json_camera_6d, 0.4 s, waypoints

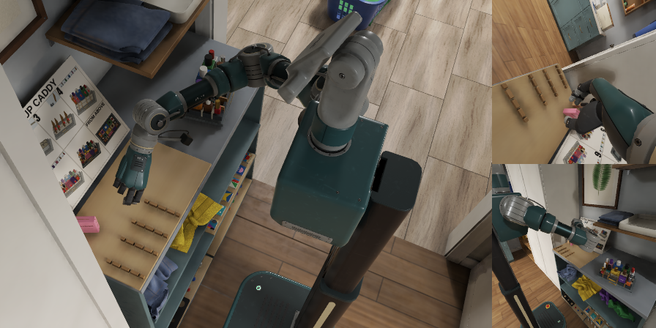R -300 71 1332, -41 49 77, -3 84 -55, 32, tips 15 23 124, 24 70 125, 6 71 125, -10 40 66, -21 39 60. Base. Camera 1321, 6 -54 -84
{"arm": {"position": [-0.300, 0.071, 1.332], "rotation": [0.910, 0.249, 0.333, -0.029, 0.837, -0.546], "gripper": 0.032, "thumb": [0.015, 0.023, 0.124], "index": [0.024, 0.070, 0.125], "middle": [0.006, 0.071, 0.125], "ring": [-0.010, 0.040, 0.066], "little": [-0.021, 0.039, 0.060]}, "base": [0.000, 0.000, 0.000]}

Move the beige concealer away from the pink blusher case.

{"arm": {"position": [-0.408, 0.117, 1.319], "rotation": [0.888, 0.215, 0.407, 0.043, 0.842, -0.538], "gripper": 0.032, "thumb": [0.015, 0.023, 0.124], "index": [0.024, 0.071, 0.125], "middle": [0.006, 0.071, 0.125], "ring": [-0.010, 0.040, 0.066], "little": [-0.021, 0.039, 0.060]}, "base": [0.000, 0.000, 0.000]}
